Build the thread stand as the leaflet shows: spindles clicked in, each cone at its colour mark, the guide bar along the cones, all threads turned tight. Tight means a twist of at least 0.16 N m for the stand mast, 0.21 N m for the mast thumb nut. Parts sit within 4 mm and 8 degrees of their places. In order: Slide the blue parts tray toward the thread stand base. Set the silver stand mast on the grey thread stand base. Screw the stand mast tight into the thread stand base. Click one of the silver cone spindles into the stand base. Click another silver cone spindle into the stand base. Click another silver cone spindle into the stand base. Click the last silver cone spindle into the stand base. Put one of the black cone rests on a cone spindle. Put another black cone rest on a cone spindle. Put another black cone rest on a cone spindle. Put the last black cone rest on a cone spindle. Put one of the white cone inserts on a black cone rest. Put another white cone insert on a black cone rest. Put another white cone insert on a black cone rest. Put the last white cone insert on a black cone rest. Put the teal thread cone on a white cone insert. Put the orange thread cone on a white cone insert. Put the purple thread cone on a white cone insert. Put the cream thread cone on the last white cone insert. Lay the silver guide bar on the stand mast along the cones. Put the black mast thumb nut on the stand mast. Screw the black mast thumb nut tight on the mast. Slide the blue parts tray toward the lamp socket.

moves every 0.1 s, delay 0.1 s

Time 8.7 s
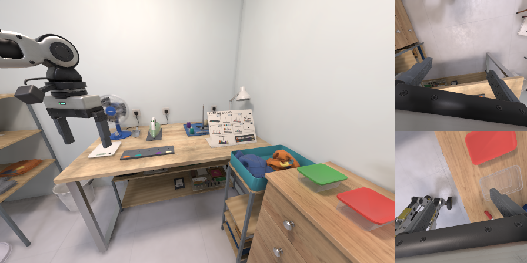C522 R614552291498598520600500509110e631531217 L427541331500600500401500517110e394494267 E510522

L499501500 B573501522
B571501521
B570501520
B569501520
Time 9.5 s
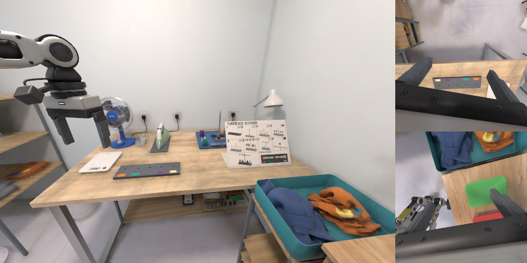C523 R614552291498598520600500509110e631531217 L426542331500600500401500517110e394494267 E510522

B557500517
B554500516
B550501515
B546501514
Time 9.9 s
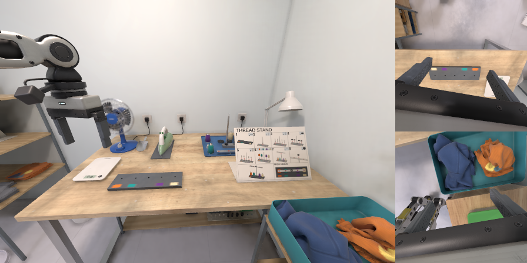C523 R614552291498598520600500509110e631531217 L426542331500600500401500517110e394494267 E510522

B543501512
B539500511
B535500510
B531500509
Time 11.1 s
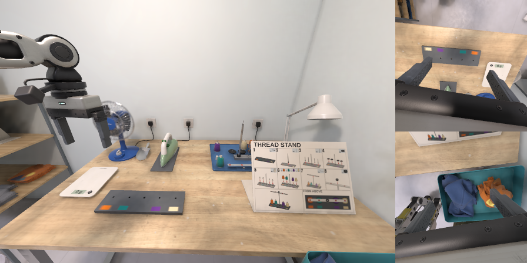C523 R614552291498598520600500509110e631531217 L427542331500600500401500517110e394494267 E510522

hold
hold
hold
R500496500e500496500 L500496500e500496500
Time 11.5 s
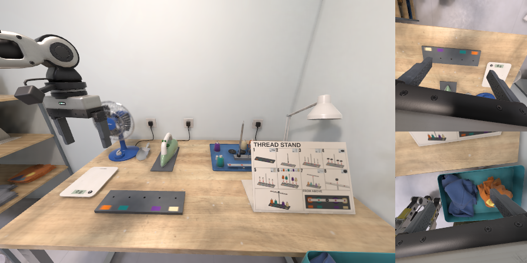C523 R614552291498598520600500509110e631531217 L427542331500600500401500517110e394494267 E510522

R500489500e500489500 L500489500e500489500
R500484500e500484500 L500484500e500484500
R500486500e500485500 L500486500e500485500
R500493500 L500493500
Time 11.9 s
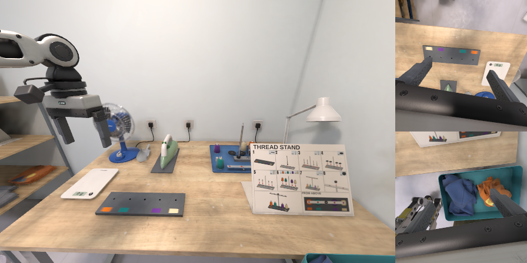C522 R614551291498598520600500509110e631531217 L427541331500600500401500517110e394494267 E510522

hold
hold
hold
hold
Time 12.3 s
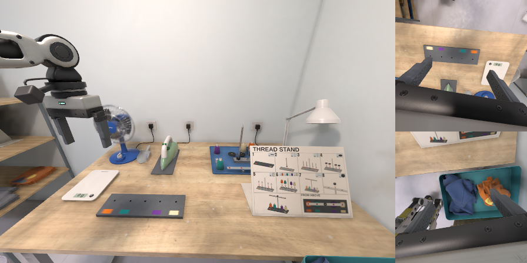C522 R614552291498598520600500509110e631531217 L426541331500600500401500517110e394494267 E510522

B505500502
B518500507
B533500512
B545501516
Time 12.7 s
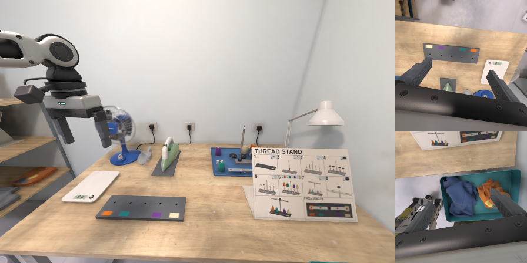C522 R614551291498598521600500509110e631531216 L427541331500600501401500517110e394494267 E510522

B553501519
B558501521
B558501521
R500500501 L500500500 B554501520
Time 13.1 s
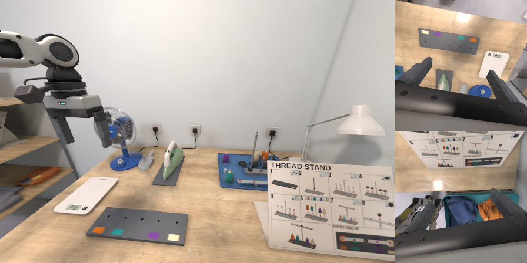C522 R614551291498598521600500509110e630531213 L427541331500600500401500517110e394494265 E510522

B546501517
B535501513
L500499499 B522500508
B508500504
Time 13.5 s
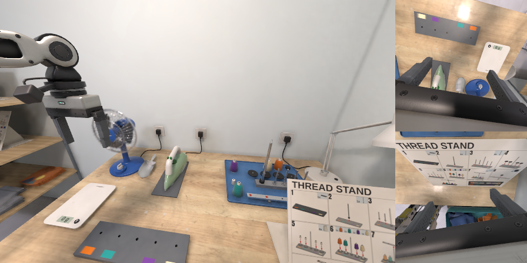C523 R614551291498598520600500509110e631530217 L426542331500600500401500517110e394494267 E510522

B500500506
B498500514
B499500525
L499501501 B500500535
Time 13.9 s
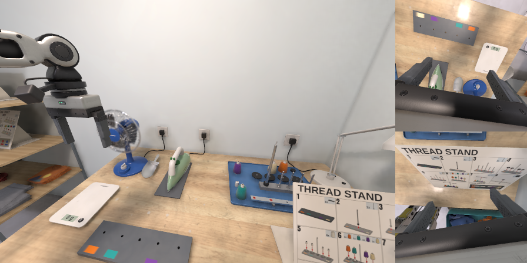C522 R614551291498598520600500509110e631531217 L427541331500600500401500517110e394494267 E510522

B501500543
R499500500 L499500499 B501500551
B501500558
B500500565
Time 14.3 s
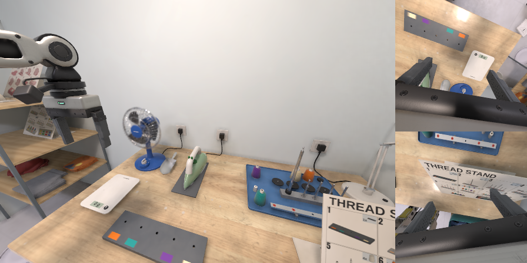C522 R614552291498598520600500509110e631531214 L426541331500600500401500517110e395494270 E510522

B500500570
L499500499 B500500574
R500500501 B500500577
B500500578
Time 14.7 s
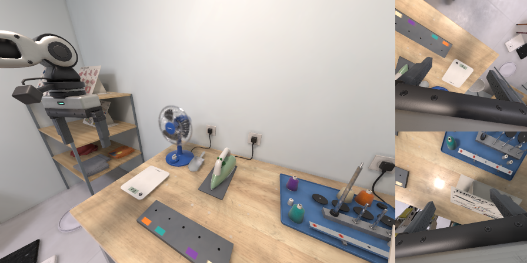C523 R614552291498598520600500509110e631530218 L426541331500600500401500517110e393494267 E510522

B500500579
B500500578
B500500576
B500500573
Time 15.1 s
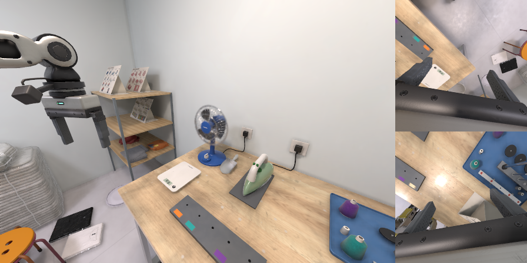C522 R614552291498598520600500509110e631530214 L426541331500600500401500517110e395494270 E510522

B500500569
B500500563
B500500556
R500500499 L501500500 B500500549
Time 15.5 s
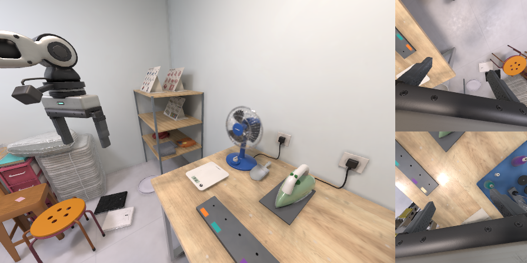C522 R614552291498598520600500509110e631530215 L426541331500600500401500517110e395494269 E510522

B500500541
B500500532
B500500523
R501500499 L501499501 B500500513
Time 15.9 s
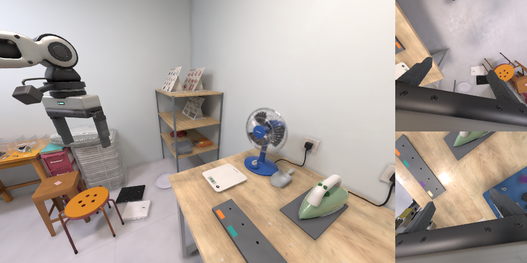C522 R614552291498598520600500509110e631530216 L426541331500600500401500517110e394494268 E510522

hold
L501500500
hold
hold
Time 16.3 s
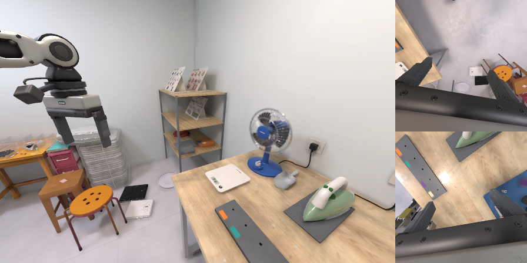C522 R614552291498598520600500509110e631531217 L426541331500600500401500517110e394494267 E510522

hold
E488505
E462514
E429527
E397539
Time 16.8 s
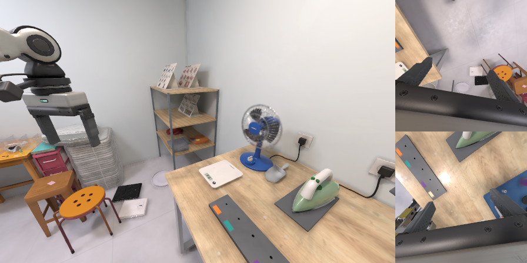C524 R608551301496598520598500518110e631530229 L418541324500600500400500508110e391493258 E504524

E373548
E361552
E362551
E377546
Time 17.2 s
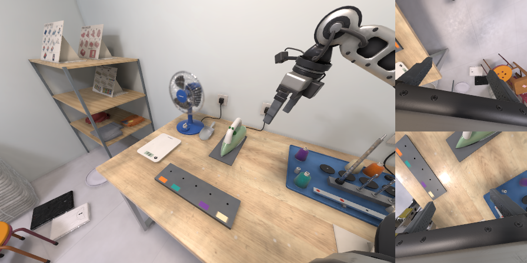C536 R555546347486598515575500566110e612525297 L379536269500600500410500456110e391489198 E473536

E404536
E440523
hold
hold
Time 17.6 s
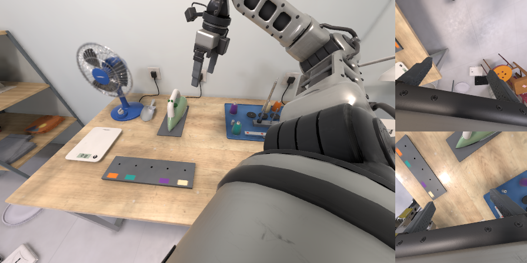C545 R505543360481598509544500590110e576522336 L373533220500600500435500424110e412486159 E450545

hold
hold
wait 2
R501491501
R502485502500502500494
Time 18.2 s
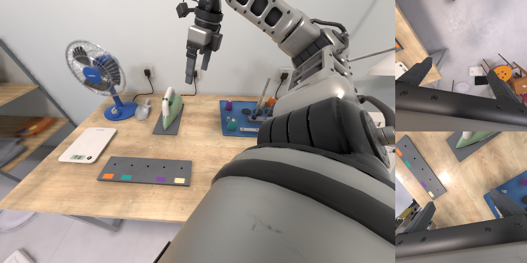C545 R502543360481598508542500591110e574522338 L374533217500600500436500423110e413485157 E449545

R505495505500505499500
R509512510499508498490
R514527517499513498500
R517537520499516498490
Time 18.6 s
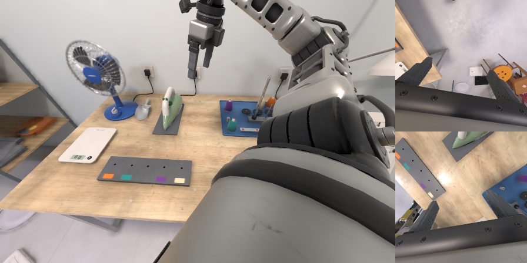C545 R504542362483598509548500588095e574522338 L374533217500600500436500423110e413485157 E449545

R519541521498517498500
R519541522498518498490
R519541522498518497500
R519542521498518497490
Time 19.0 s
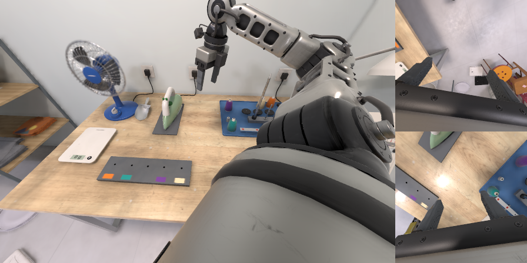C545 R512559372489599510569501572075e579528335 L374533217500600500436500423110e413485157 E449545

R519541521498518498500
R519541522498518499490
R519541522498518499500
R519541521498518498490
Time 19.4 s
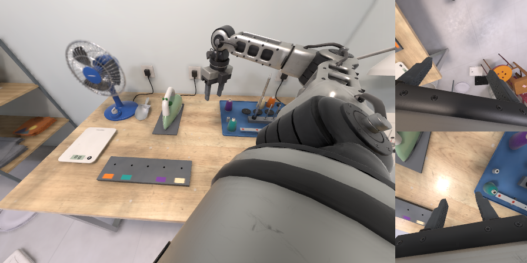C545 R520577381495600508586500551055e581530334 L374533217500600500436500423110e413485157 E449545

R518541521498518498500
R518541521498518499490
R518541521498518500500
R518541521498517500491
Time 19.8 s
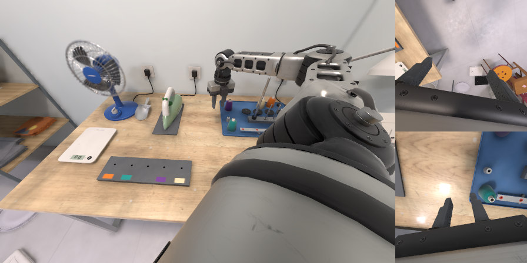C545 R529596390499600505597500525035e578530336 L374533217500600500436500423110e413485157 E449545

R517540520497517500500
R515537518498516500500
R510531513499512500500
R505523506499507500500
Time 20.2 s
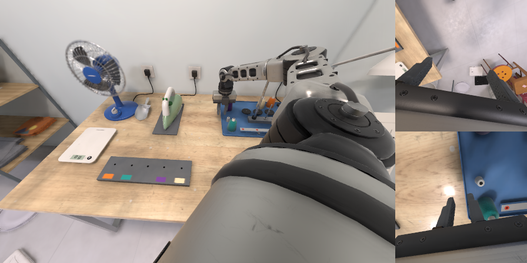C545 R536614399500600501600500499026e570531341 L374533217500600500436500423110e413485157 E449545

R501512502500503500500
R500504501500501500497
R500500500500500500497
hold
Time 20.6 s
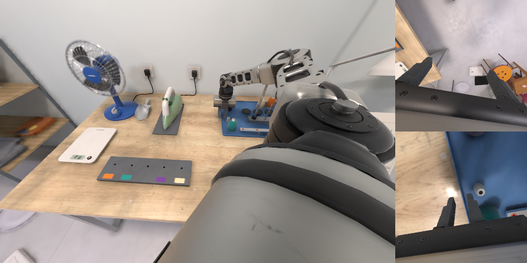C545 R538620401500600500600500492023e565533343 L374533217500600500436500423110e413485157 E449545

hold
hold
R501508500
R502515500
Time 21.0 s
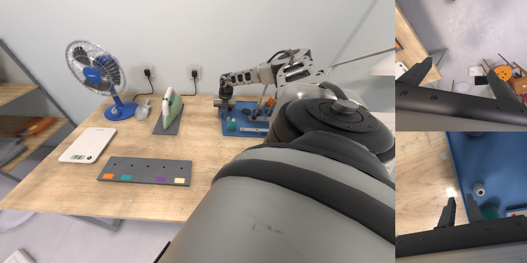C545 R538620401500600500600500492023e566532343 L374533217500600500436500423110e413485157 E449545

R502517500
R501515500
R501509500
R500503500
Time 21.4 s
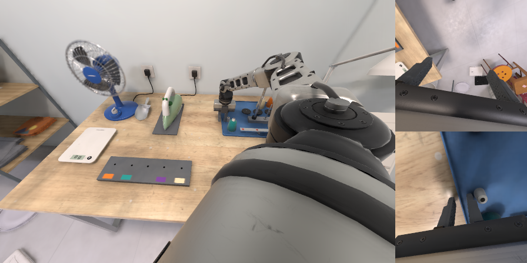C545 R539627401500600500600500492023e563535344 L374533217500600500436500423110e413485157 E449545

hold
R500500499500500500477
hold
R500500500
hold
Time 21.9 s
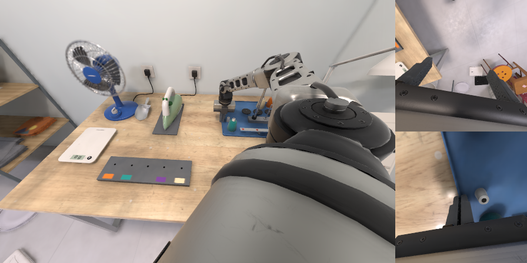C545 R538628401500600500600500492002e562535344 L374533217500600500436500423110e413485157 E449545

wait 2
R497500500
R492500499
R485500498
R477500497
R470500496e487498505
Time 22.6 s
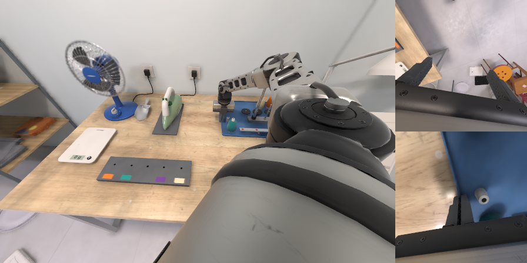C545 R537628400501600500600499492003e561535344 L374533217500600500436500423110e413485157 E449545

R466500496e484496505
R464500496
R464500495
R464500495
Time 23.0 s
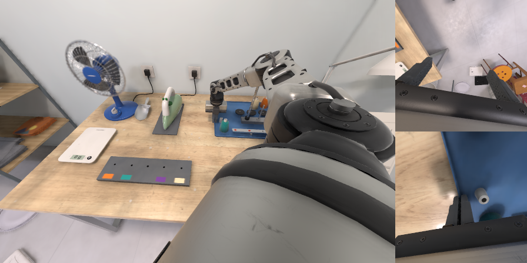C545 R526628399501600500600499492003e556534346 L374533217500600500436500423110e413485157 E449545

R464500495
R464500495
R464500495
R464500495
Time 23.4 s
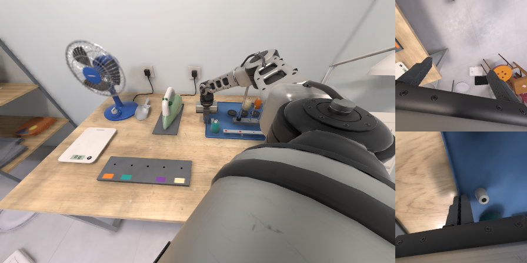C545 R513628397501600500600499492003e549534348 L374533217500600500436500423110e413485157 E449545

R464500495
R465500495
R465500494
R465500494
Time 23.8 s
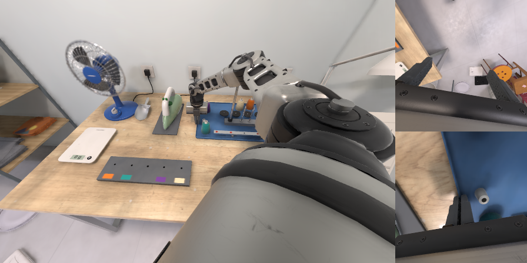C545 R500628396501600500600499492003e540535349 L374533217500600500436500423110e413485157 E449545

R466500495
R470500495
R475500495
R481500496
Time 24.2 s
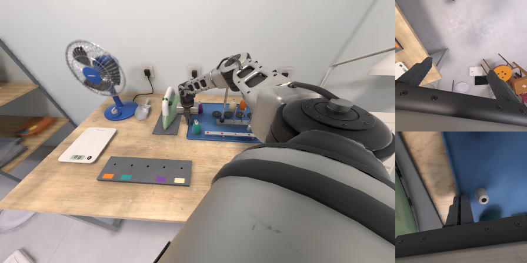C545 R489628394501600500600499492003e532537349 L374533217500600500436500423110e413485157 E449545

R485500497
R489500498
R492500498500500501514
hold
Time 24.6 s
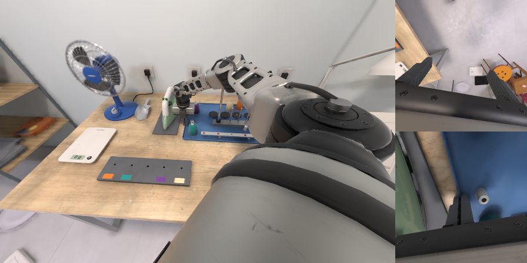C545 R485628394501600500600499492003e528538349 L374533217500600500436500423110e413485157 E449545

hold
hold
hold
hold
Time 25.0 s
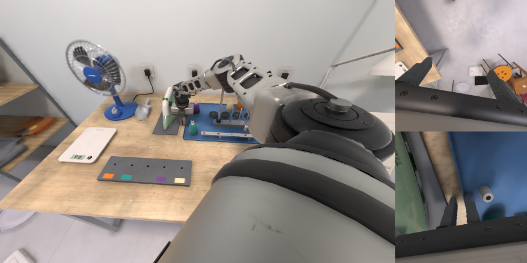C545 R483628393500600500600500492017e528538349 L374533217500600500436500423110e413485157 E449545

hold
R502488500500498500500
R507474501500495500500
R515462501500490500500
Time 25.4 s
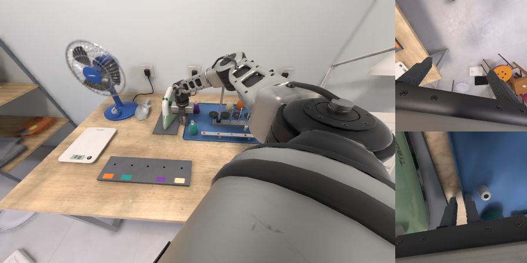C545 R484624393500600500600500494017e529536349 L374533217500600500436500423110e413485157 E449545

R523457500500485500503
R526454500499483500500
R526453500499482500500
R526452500500482500500e532482494
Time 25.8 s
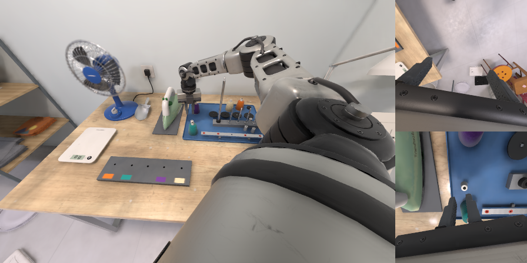C545 R494605393500600500599500517020e543527349 L374533217500600500436500423110e413485157 E449545

R526453500500482500504
R526453500499481499500
R526453501499481499503
R525453501500481500500
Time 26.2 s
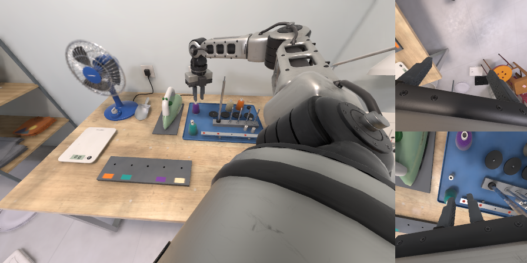C545 R505583393500600500590500544027e557521346 L374533217500600500436500423110e413485157 E449545

R525453501500481500503
R525453501499481499500
R526454501499482499500
R532463501500483499500
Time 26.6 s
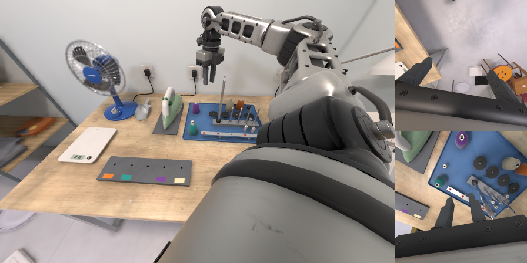C545 R516562394500600500573500568030e565519342 L374533217500600500436500423110e413485157 E449545

R536474501500484499500
R533489501499488500500
R525500500499493500503
R513503500
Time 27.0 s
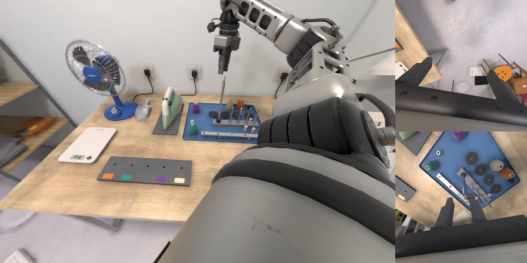C545 R531553394499600500557501582030e571521340 L374533217500600500436500423110e413485157 E449545

hold
R500500500
hold
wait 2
R500512501
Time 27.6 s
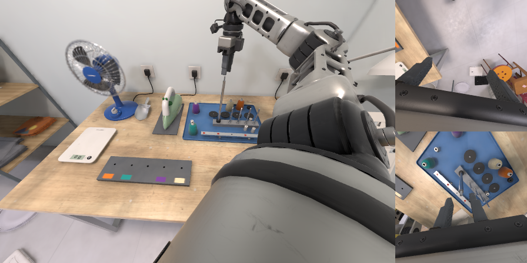C545 R533554394500600500557500582033e573522339 L374533217500600500436500423110e413485157 E449545

R500525501
R500533500
R499534500
R499532500
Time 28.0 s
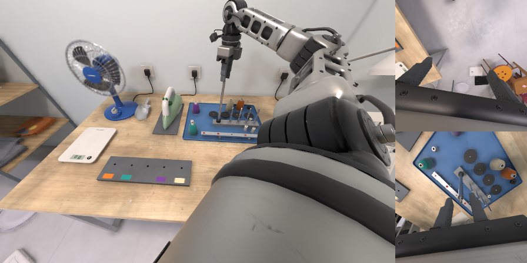C545 R533563394500600500557500582033e575525338 L374533217500600500436500423110e413485157 E449545

R499527500
R500515500
hold
R500500500
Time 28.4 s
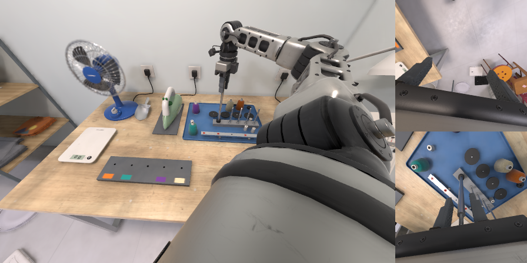C545 R532574394500600500557500582033e576527337 L374533217500600500436500423110e413485157 E449545

R500500500500500500467
hold
hold
hold
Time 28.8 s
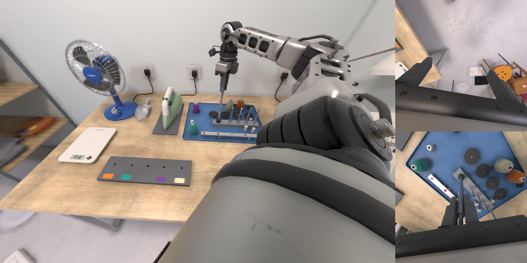C545 R532574394500600500557500582011e576527337 L374533217500600500436500423110e413485157 E449545

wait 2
R499490498500499500500
R496482494500497500500
R489484482500492500500
R482491470500488500500
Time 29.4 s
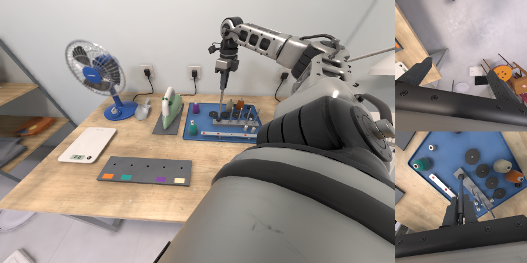C545 R532570393500600500555500584011e576527337 L374533217500600500436500423110e413485157 E449545

R476494462500484500500
R473494458499482500500
R471495458499481500500
R469496461500481500500
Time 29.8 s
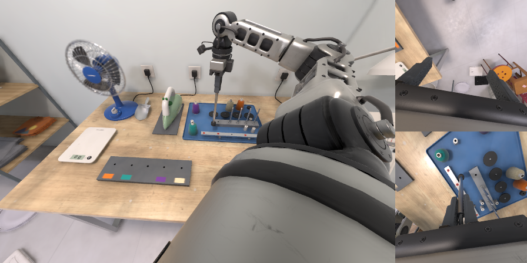C545 R522567377500600500534500594011e578528335 L374533217500600500436500423110e413485157 E449545

R467497466500481500500
R465498469499481500500e485485508
R464499472499481500500e480480510
R463500475499481501500e478480510
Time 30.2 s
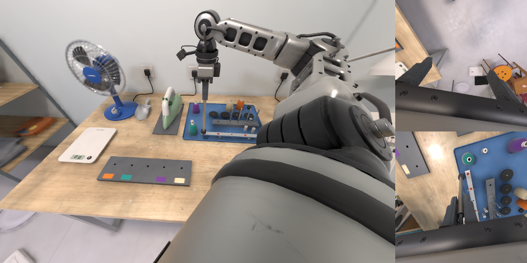C545 R508566362501600500506500600011e574525338 L374533217500600500436500423110e413485157 E449545

R462501477499481501500
R461500478500482500500
R461500478500482500500
R461500478500481501500
